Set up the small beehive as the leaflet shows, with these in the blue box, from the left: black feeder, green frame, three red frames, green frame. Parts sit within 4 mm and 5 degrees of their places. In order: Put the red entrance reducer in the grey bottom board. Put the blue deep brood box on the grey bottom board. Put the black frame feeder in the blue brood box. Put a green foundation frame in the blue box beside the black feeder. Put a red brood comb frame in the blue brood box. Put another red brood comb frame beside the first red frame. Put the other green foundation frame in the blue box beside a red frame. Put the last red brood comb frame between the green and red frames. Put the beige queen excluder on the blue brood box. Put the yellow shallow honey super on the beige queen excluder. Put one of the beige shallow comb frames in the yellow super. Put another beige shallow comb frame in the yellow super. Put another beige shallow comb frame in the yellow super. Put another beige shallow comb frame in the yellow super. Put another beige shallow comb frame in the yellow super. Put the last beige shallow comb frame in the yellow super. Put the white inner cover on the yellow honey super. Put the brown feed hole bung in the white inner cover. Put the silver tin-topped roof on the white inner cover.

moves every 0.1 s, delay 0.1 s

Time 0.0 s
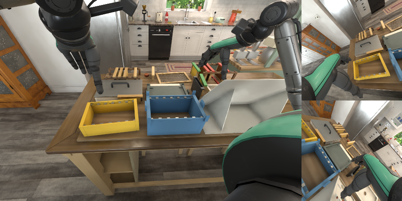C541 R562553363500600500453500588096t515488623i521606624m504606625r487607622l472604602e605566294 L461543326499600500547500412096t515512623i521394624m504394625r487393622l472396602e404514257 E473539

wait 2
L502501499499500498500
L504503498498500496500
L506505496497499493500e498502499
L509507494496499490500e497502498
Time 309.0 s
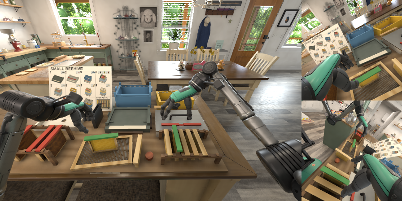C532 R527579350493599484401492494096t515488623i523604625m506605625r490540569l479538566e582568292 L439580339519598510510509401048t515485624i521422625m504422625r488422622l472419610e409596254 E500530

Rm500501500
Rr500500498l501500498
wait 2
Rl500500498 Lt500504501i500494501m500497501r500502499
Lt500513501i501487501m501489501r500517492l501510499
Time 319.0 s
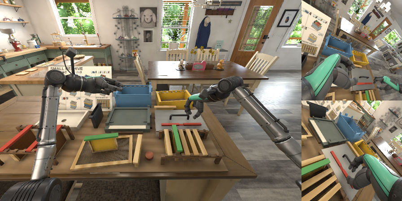C532 R551589366497600497457501590025t515528624i524568625m506568625r490540566l479539559e599575277 L468554371595530500508476403029t515475625i524431625m506431625r490460566l479461560e430588280 E500530

R512505508501518497500 L515488517497499483500e503496505
R512506507501518497500 L514489515498498484500e502497503
R512505507502518498500 L512491513498498487500e500497502
R511506507502517498500 L509493510498499490500e500497502
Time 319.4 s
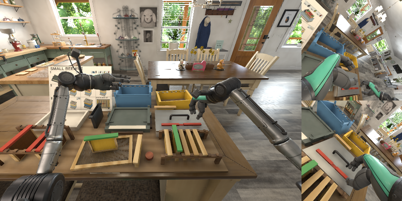C532 R557591369500600499484501599028t515526624i524568625m506568625r490540566l479539560e599575276 L474549378600507501503471404029t515475624i524431625m506431625r490460566l479461560e431586282 E500530

R510509506501514498500 L506495507499499493500e500498502
R506512504500508498500 Le500500501
R501514501500503499500 L500499501500500499500
R500509500
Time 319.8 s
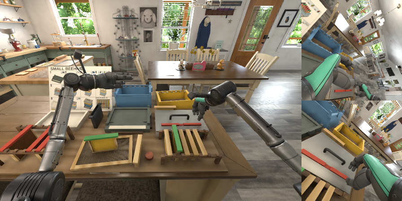C532 R560596371502600499498501600028t515526624i524568625m506568625r490540566l479539560e598577276 L476547380600501502502470405029t515475624i524431625m506431625r490460566l479461560e431586283 E500530

hold
hold
hold
R500508500
R500515501500499501500
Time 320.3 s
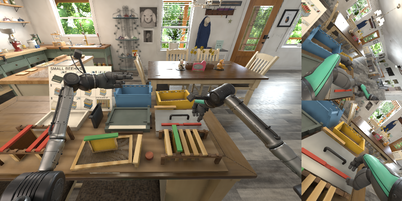C532 R560597371502600500498500600028t515526624i524568625m506568625r490540566l479539560e598577276 L476547380600501501502470405029t515475624i524431625m506431625r490460566l479461560e431585283 E500530

R501518501
R501517501501500501500
R500515500
R500510500500500501500
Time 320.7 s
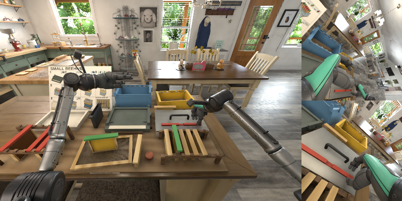C532 R560605372500600500497500600028t515526624i524568625m506568625r490540566l479539560e598580273 L476547380600501501502470405029t515475624i524431625m506431625r490460566l479461560e431585283 E500530

R500505500
L500500500
hold
hold
R500500499
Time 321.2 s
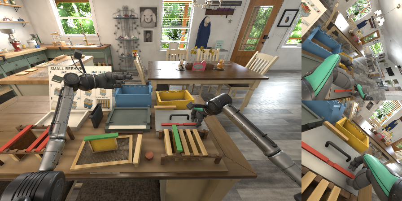C532 R560607372500600500497500600028t515526624i524568625m506568625r490540566l479539560e597580273 L476547380600501501502470405029t515475624i524431625m506431625r490460566l479461560e431585283 E500530

R500501499
R500502500
R500500500
hold
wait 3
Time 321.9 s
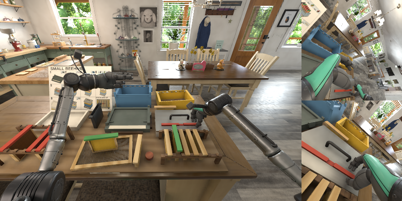C532 R560607372500600500497500600028t515525624i524568625m506568625r490540566l479539560e597580273 L476547380600501501502470405029t515475624i524431625m506431625r490460566l479461560e431585283 E500530

hold
Ri500501500
Rt500506500i500495500m500494500
Rt500511500i500489500m500489500
Rt500511500
Rt501503499i500499499m500499499
Rt501507498i499499499m500497498r500500498l500500498
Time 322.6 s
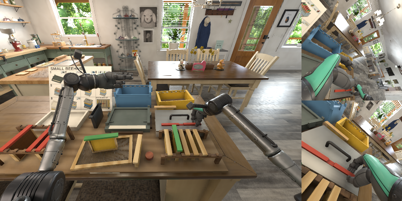C532 R560607372500600500497500600012t515533625i524560625m506560626r490540566l479539560e598580273 L476547380600501501502470405029t515475624i524431625m506431625r490460566l479461560e431585283 E500530

Rt501509497i499498499r500500497l501500497
Rt501508498
Rm499496499r500500497l501501497
Rt500506498r500500497
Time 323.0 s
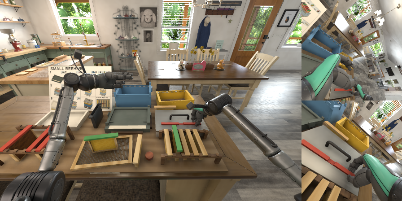C532 R560607372500600500497500600010t515535624i523560625m507560625r490540563l479539556e597580273 L476547380600501501502470405029t515475624i524431625m506431625r490460566l479461560e431585283 E500530

Ri500497499l500500498
Rr500500497l500500498
R503499500
R508498500r500501497l500501498
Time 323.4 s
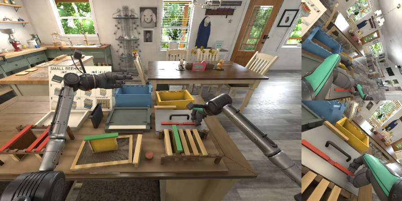C532 R560607372500600500497500600010t515534624i524560625m506560625r490540559l479540554e598580273 L476547380600501501502470405029t515475624i524431625m506431625r490460566l479461560e431585283 E500530

R515498500
R520499500
R522500501i499497499r499501498l500501498
R523500501
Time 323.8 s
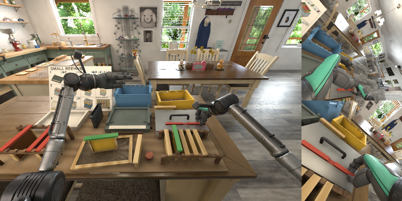C532 R568607372499600500497500600010t515534624i524560625m506560625r490541557l478541552e601579271 L476547380600501501502470405029t515475624i524431625m506431625r490460566l479461560e431585283 E500530

R523500500
R522500500r500502499
R518500500
R513500500
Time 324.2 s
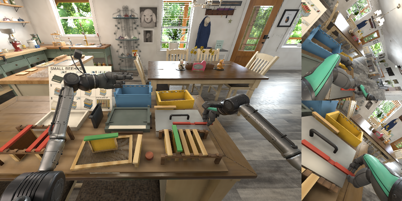C532 R577607372499600500497500600010t515534624i523560625m506559625r490543556l478542551e604577269 L476547380600501501502470405029t515475624i524431625m506431625r490460566l479461560e431585283 E500530

R507500500
hold
hold
Rt499506499
Rt500503499i500498499m500498499
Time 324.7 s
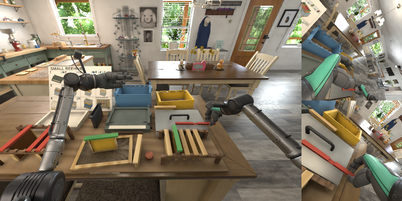C532 R579607372499600500497500600010t515534624i523560625m506559625r490543556l478542551e604577269 L476547380600501501502470405029t515475624i524431625m506431625r490460566l479461560e431585283 E500530

Rt501500500i500501500m500501500
Rt500499500
Rt500499500i500502500m500502500
Rt500498500i500503500m500502500
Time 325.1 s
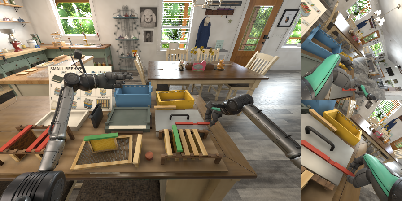C532 R579607372499600500497500600013t515533624i523561625m506561625r490543556l478542551e604577269 L476547380600501501502470405029t515475624i524431625m506431625r490460566l479461560e431585283 E500530

Rt500497500i500503500m500503500
Rm500504500r500499502l500499501
Rt500497500r500498504l500499504
Ri500501500r500497505l500499503
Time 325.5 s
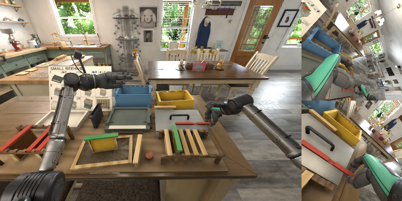C532 R579607372499600500497500600019t515530624i523564625m506564625r490543556l478541551e604577269 L476547380600501501502470405029t515475624i524431625m506431625r490460566l479461560e431585283 E500530

Rr500499506l501499505
Rl500500503
Rt500499500i501501500r500500504l500500503
Rl500500502
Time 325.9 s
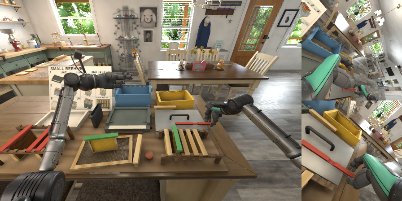C532 R579607372499600500497500600021t515529624i523565625m506565625r490541563l478540556e604577269 L476547380600501501502470405029t515475624i524431625m506431625r490460566l479461560e431585283 E500530

R501500500r500500502
R501501501r500500502
R501502502l501500501
R500503501
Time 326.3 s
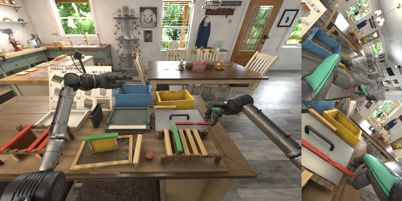C532 R579608373499600500497500600022t515528624i524566625m506565625r490540566l478540558e604577269 L476547380600501501502470405029t515475624i524431625m506431625r490460566l479461560e431585283 E500530

hold
Rl500499501
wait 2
Rt500502500i500499500m500497500
Rt500504500i500497500m500496500
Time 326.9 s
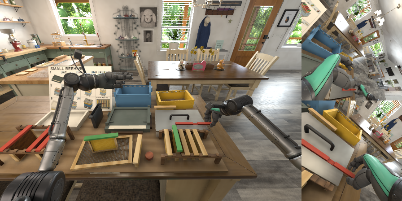C532 R579608373499600500497500600022t515528624i524565625m506565625r490540566l478539560e604577269 L476547380600501501502470405029t515475624i524431625m506431625r490460566l479461560e431585283 E500530

Rm500496500
Rt500503500i500497500m500496500
Rt500503500i500497500m500496500
Rm501496500
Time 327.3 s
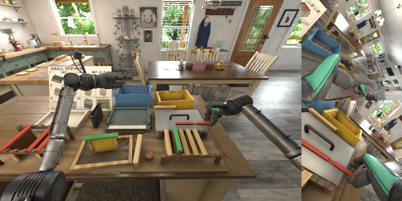C532 R579608373499600500497500600014t515532624i524562625m506560625r490540566l478539560e604577269 L476547380600501501502470405029t515475624i524431625m506431625r490460566l479461560e431585283 E500530

Rt500503500i500497500m500495500
Rt500498500i500497501m500501500
Ri500497501
hold
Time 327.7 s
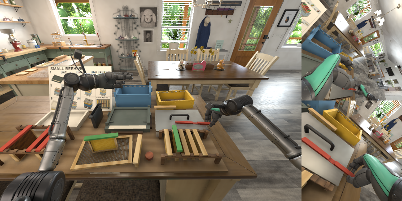C532 R579608373499600500497500600013t515531624i524559626m506559625r490540566l478539560e604577269 L476547380600501501502470405029t515475624i524431625m506431625r490460566l479461560e431585283 E500530

Rt501507499i499498499m500495499r500500499
Rt501513497i499497498m500492498r500500497l501500498
Rt501516496i498495497m500491497
Ri499494497r500500497l501501497
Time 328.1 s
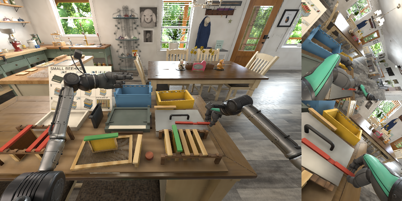C532 R579608373499600500497500600010t515533624i524559625m506557625r490540564l479539558e604577269 L476547380600501501502470405029t515475624i524431625m506431625r490460566l479461560e431585283 E500530

Ri499493498r500500497l501500497
Ri499493498r500500497
Rr500500497l500500498
R500498500m499492497r500500497l500500498
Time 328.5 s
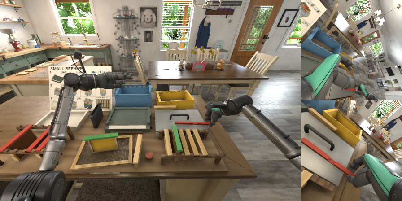C532 R579608373499600500497500600009t515533624i524558625m507557625r490540561l479539555e604577269 L476547380600501501502470405029t515475624i524431625m506431625r490460566l479461560e431585283 E500530

R499493500
R498488500i499494498r500501497l500501498
R498487500
R498489500
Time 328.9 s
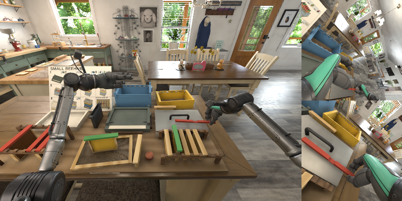C532 R579604373499600500497500600009t515533624i524558625m506557626r490541558l479540553e604576270 L476547380600501501502470405029t515475624i524431625m506431625r490460566l479461560e431585283 E500530

R499494499m500492496r499501499l500501499
hold
R500499500
Rr500501499l500501499
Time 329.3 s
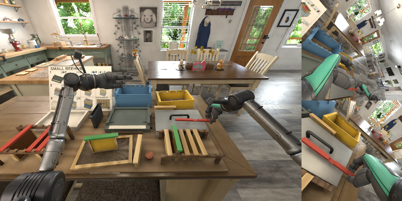C532 R578603373499600500497500600009t515533624i524558625m507557625r490542557l478541552e604576270 L476547380600501501502470405029t515475624i524431625m506431625r490460566l479461560e431585283 E500530

hold
hold
R494497500500501503500
R488495500499501507500
R482492500498501511500
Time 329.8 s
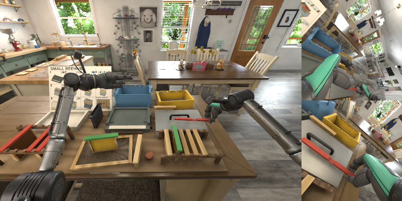C532 R576602373495600499498500600009t515533624i524558625m507557625r490542556l478542551e603576271 L476547380600501501502470405029t515475624i524431625m506431625r490460566l479461560e431585283 E500530

R477490501498502514500
R475490501498502515500
R475490500498502515500
R476490500498502515500
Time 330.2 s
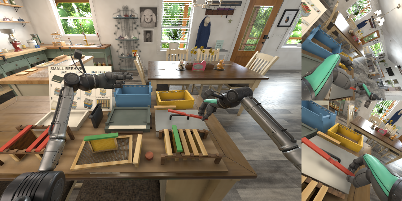C532 R564597373473596497500504600009t515533624i524558625m507557625r490542556l478542551e600578273 L476547380600501501502470405029t515475624i524431625m506431625r490460566l479461560e431585283 E500530

R476490500497502515500t500514495i499495498m499492496r500501500
R475490500497502515500
R475490500498502515500
R475491500498501515500
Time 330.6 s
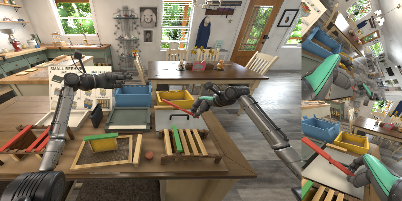C532 R553593373452588494502508600009t515533624i524558625m507557625r490543556l478542551e596581275 L476547380600501501502470405029t515475624i524431625m506431625r490460566l479461560e431585283 E500530

R475490500498501515500
R475490501498502516500
R475491501498502516500
R475491500498502515500
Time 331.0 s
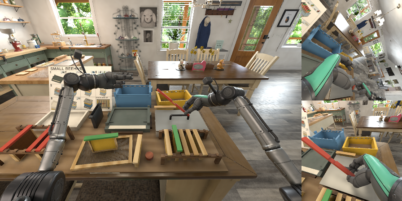C532 R541588373433574493501511599009t515533624i524558625m507557625r490543556l478542551e590584276 L476547380600501501502470405029t515475624i524431625m506431625r490460566l479461560e431585283 E500530

R475491499497502515500
R475491500497502515500
R475491500498502515500i499496499
R474491500498502515500
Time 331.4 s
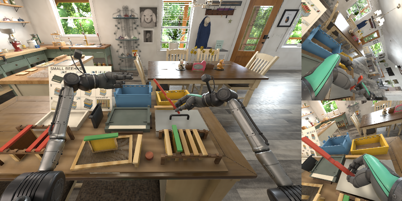C532 R530584373418557492501516599009t515533624i524558625m507557625r490543556l478542551e585587276 L476547380600501501502470405029t515475624i524431625m506431625r490460566l479461560e431585283 E500530

R474491500498502515500
R474492500498502515500
R474491500498502515500
R475491500498502515500
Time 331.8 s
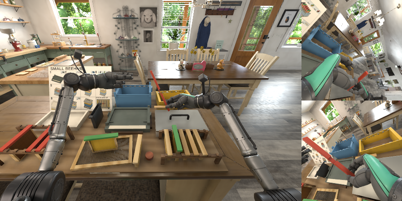C532 R518579373408537493500519598009t515534624i523559625m507557625r490543556l478542551e577591275 L476547380600501501502470405029t515475624i524431625m506431625r490460566l479461560e431585283 E500530

R475492500498501515500
R474492500498501515500
R474492499498502515500e489506497
R476492499498502514500e497503497
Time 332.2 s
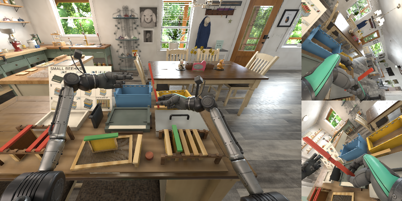C532 R507575373401515494497523597009t515534624i523559625m507557625r490543556l478542551e571595274 L476547380600501501502470405029t515475624i524431625m506431625r490460566l479461560e431585283 E500530

R479493499498502512500t499513496m499491495e499501498
R483495500498502509500e498501499
R488497500499501507500e497501499
R493498500e498501500
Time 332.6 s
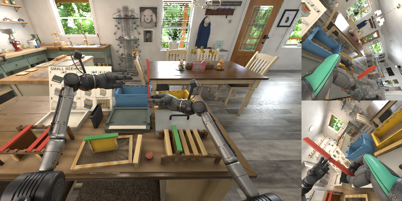C532 R499572373400501495496525597009t515533624i523559625m506557625r490543556l478542551e570595273 L476547380600501501502470405029t515475624i524431625m506431625r490460566l479461560e431586283 E500530

hold
hold
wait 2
L507500500e497499500
L514500501499500500500e494498500
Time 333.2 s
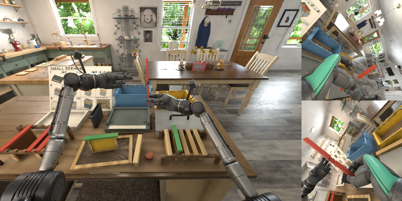C532 R498572373400500496496525597009t515533624i523559625m506557625r490543556l478542551e570595273 L476547380600501501502470405029t515475624i524431625m506431625r490460566l479461560e430585283 E500530

L518500501498499499500e499499501
L520500501e505500501
L521500501499500499500e503499502
L521499501499500500500e498497502
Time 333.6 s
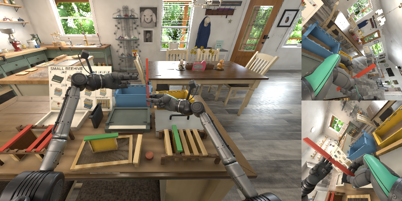C532 R498572373400500496496525597009t515533624i523559625m506557625r490543556l478542551e570595273 L484548381600500502502468405029t515475624i524431625m506431625r490460566l479461560e431585283 E500530

Rt498514495 L516500501498499500500e498498502
L511500500
L506501500
hold
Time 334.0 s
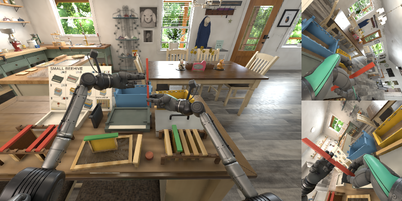C532 R498572373400500496496525597009t514534624i523559625m506557625r490543556l478542551e570595273 L491548381600500503503466406029t515475624i524431625m506431625r490460566l479461560e431584284 E500530

hold
hold
L504499500
L508499499
L509499499
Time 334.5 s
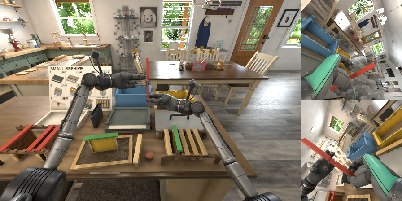C532 R498572373400500496496525597009t514534624i523559625m506557625r490543556l478542551e570595273 L492548381600500503502466406029t515475624i524431625m506431625r490460566l479461560e432584284 E500530

L507499499e498498501
L504499500e496498501
Le498499500
hold
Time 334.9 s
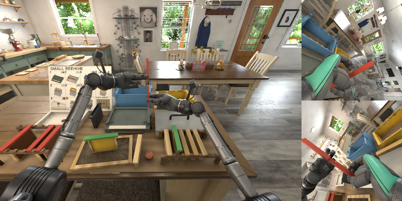C532 R498572373400500496496525597009t514534624i523559625m506557625r490543556l478542551e570595273 L495547381600500503503466406029t515475624i524431625m506431625r490460566l479461560e431584284 E500530

hold
Lt500497500i500503500m500502500
Lt500495500i500505500m500505500
Li500505500
Lt500495500i500505500m500505500
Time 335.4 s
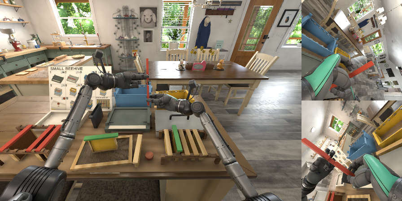C532 R498572373400500496496525597009t514534624i523559625m506557625r490543556l478542551e570595273 L495548381600500503503466406021t515471624i524435625m506435625r490460566l479461560e431584284 E500530

Lt500496500i500505500m500505500
Lt500496500i500505500m500505500
Lt500496500i500506500m500505500
Lt500496500m500505500
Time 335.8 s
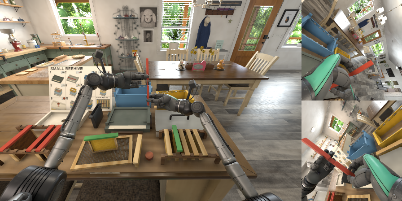C532 R498572373400500496496525597009t514534624i523559625m506557625r490543556l478542551e570595273 L495548381600500503503466406012t515468625i524440626m506440625r490460566l479461560e431584284 E500530

Lt500497499i500501499m500501499
Lt500492497i499502498m500502498r500500498l500500498
Lt501488496i499504498m500503498r500500497l501500497
Lm499504498
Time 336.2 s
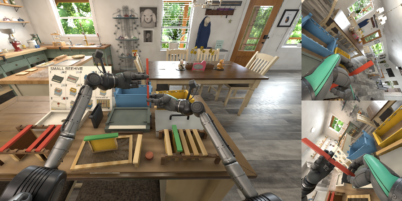C532 R498572373400500496496525597009t514534624i523559625m506557625r490543556l478542551e570595273 L495548381600500503503466406010t515466624i524441625m507440625r490460565l479461558e431584284 E500530

Li499506499m499505498r500500497l501499497
Lr500500497
Ll500500498
Lr500500497l500500498
hold
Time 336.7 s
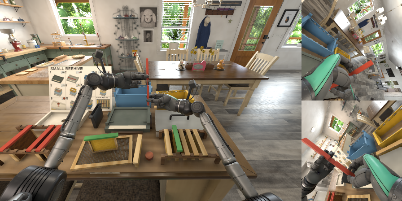C532 R498572373400500496496525597009t514534624i523559625m506557625r490543556l478542551e570595273 L495548381600500503503466406010t515466624i523441626m506441625r490460560l479460554e431584284 E500530

Rt500510497i500497499m499493497 Li499505498r500499497l500499498
Rt500504499i500499500m500498499
Rt500499500i500501500m500501500
Rt500499500i500502500 Lr500499498l500499498
Rt500498500i500502500m500502500
Rt500498500i500503500m500502500
Rt500494500i500506500m500508500r500499501l500499501 Lr499499499l500499499
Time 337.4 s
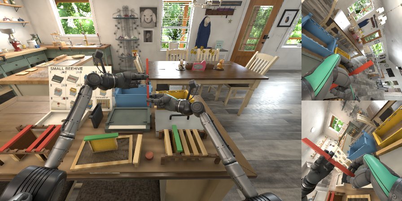C532 R498572373400500496496525597014t514531624i524561625m506559625r490543556l478542551e570595273 L495548381600500503503466406010t515466624i523441625m506441625r490459557l478459551e431584284 E500530

Rt500494500i500507500m500509500r500500503l500500503
Rt500496500r500499504l500499504
Rr500499503l501498506
Rt501500500r500497504
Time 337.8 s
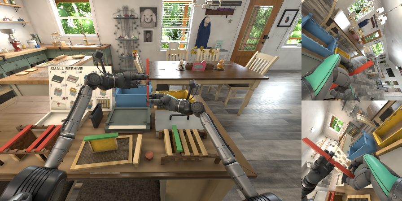C532 R498572373400500496496525597027t514526624i524568625m506568625r490542559l478541554e570595273 L495548381600500503503466406010t515466624i523441625m506441625r490458556l478458551e431584284 E500530

Rr500498504l500499502
Rl500500502
Rr500500502
Rr500500502
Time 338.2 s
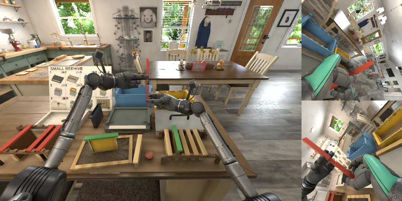C532 R498572373400500496496525597028t515526624i524568626m506568625r490540564l478540558e570595273 L495548381600500503503466406010t515466624i523441625m506441625r490458556l478458551e431584284 E500530

R502500499r500500502
R511500500
R521499501l501499501
R529499501
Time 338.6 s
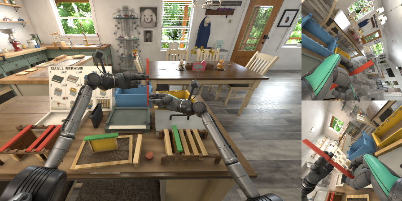C532 R503572373400500496496524597028t515526624i524568626m506568625r490540566l478539559e572595273 L495548381600500503503466406010t515466624i523441625m506441625r490458556l478458551e431584284 E500530

R533500499
R533498497
R531494493500500499500
R528491490501499492500
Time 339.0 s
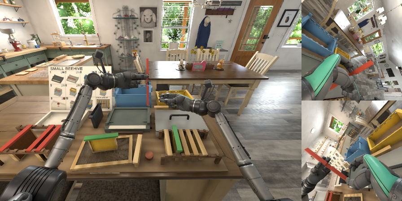C532 R517571372400501496496524597028t515526624i524568626m506568625r490540566l479539560e578595270 L495548381600500503503466406010t515466624i523441625m506441625r490458556l478458551e431584284 E500530

R526489487502498486500 L500500499
R529485484502497483500 L499503499500501503500
R532482480503497482500 L497507499501501507500
R534481478503498481500 L495511499502502511500
